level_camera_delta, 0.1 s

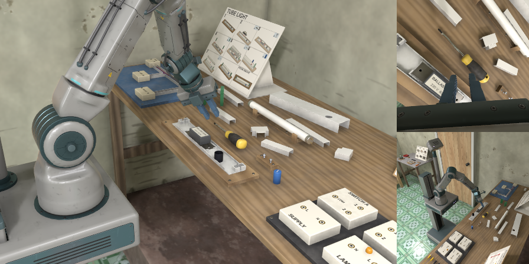R 44 577 1299, 45 86 25, 89 -39 -25, 22. Base. Camera 1528, 0 44 90, 100 -1 0

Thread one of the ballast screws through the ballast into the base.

R525502486481472504500 B500500500
